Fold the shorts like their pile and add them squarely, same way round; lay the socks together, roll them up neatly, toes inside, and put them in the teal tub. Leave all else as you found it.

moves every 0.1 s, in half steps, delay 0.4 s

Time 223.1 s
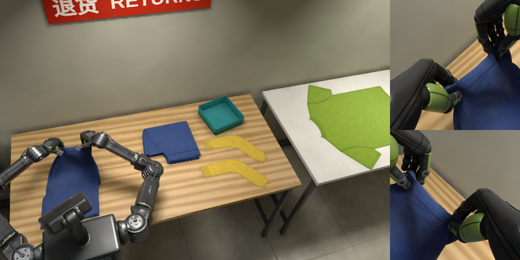C550 R379876529477597507442481579000t517545622i516559626m504555625r487550622l473552609e473863486 L350876520515597520499520402000t517455622i520440626m503442625r488448622l473446609e298840424

Lr500501500
R502496500
Lt501476487i495522491m501510496l500501500
L499496496502500502500r500501499
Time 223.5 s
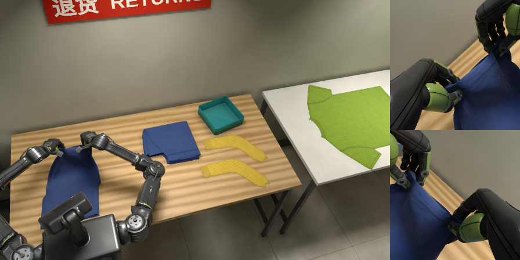C550 R380874528476597509443479579000t517545622i516559626m504555625r487550622l473552609e474863485 L350874518514597520499520402000t518454622i525440626m504443625r488448622l473446609e297840423

R503494493502500500500 L501494494504500501500
R504492489504500501500 L500492490504498501500
R503492487504500501500 L501490487504498501500
R503492487504498501500 L503490487507498503500
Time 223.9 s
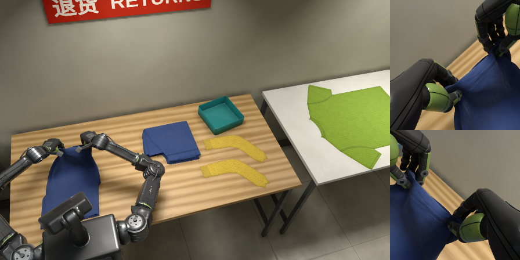C550 R380874528476597509442479579000t517545622i516559626m504555625r487550622l473552609e474863485 L350874518514597520498520402000t517454622i519439627m504443626r488449622l473448609e297840423

R503492487504498501500 L503492487507498503500
R504492489504500501500 L504492489
Rt501521490i503480493m500493497e504496499 L503494493502500500500t502479489i503522492m501508496
Rt500514494i504485495m500495498 Lt501482491i503520492m501507496
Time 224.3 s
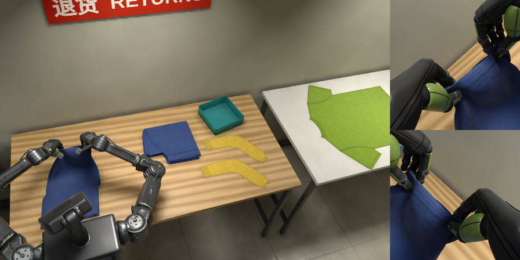C550 R380873526476596511442477578000t517545622i516559626m504555625r487550622l473552609e475863485 L351873516513596523499524403000t517454622i517439627m503444625r488450621l473448609e296840422

Rt499509496i504487496m500497498 Lt500489496i502516495m501505498
Rl500499500 Lt498492497i500514495m500504498
Rt498510496m500498499
hold
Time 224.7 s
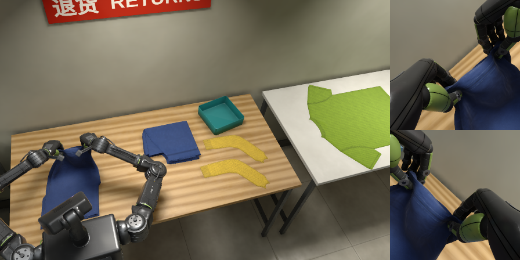C550 R381872524475596513442475577000t517545623i517559626m504555625r487550622l473552609e476863485 L352872515513596526499527404000t518454622i520439627m504444626r488450621l473448609e295839421

hold
Lm501504498 B495500500
B485500500
B471500500
L504490489 B459500500
